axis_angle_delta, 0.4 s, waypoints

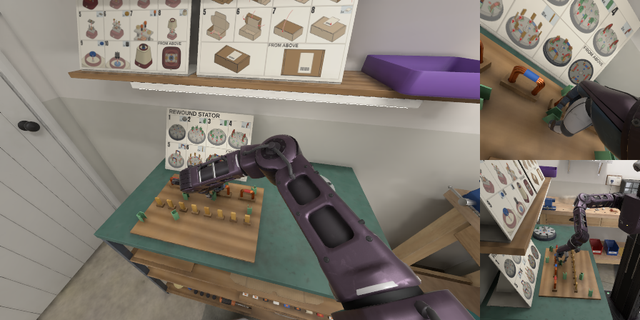R 557 45 907, 0 -1 -100, 85 -53 1, 12, tips 12 22 104, 13 56 106, 5 37 62, -8 34 55, -18 33 50. Base. Head -7 39. Camera 135 -11 1417, 77 -10 -63, -13 -99 0

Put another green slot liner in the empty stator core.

position: 0.2 -0.1 0.0; rotation: 0.51 0.71 -0.49 0.2; gripper: 0.0; thumb: 0.1 0.8 -0.1; index: 0.1 -1.0 -0.2; middle: 0.0 0.0 -0.1; ring: 0.0 0.0 -0.2; little: 0.1 0.0 -0.2
base: 0.0 0.0 0.0
head: 0.2 0.1
